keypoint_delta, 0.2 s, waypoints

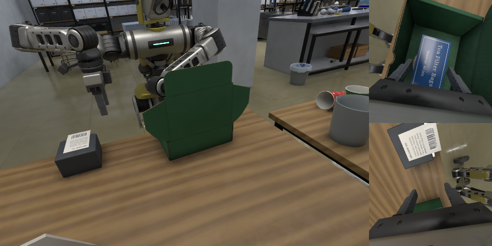R -285 267 588, 0 100 1, -28 -1 96, 68. L -6 399 625, 42 89 17, 39 0 -92, 87. Base. Camera 448, -4 51 86, 100 8 0

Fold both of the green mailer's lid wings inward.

R500500500 L500494500500501500500501500 B500500500
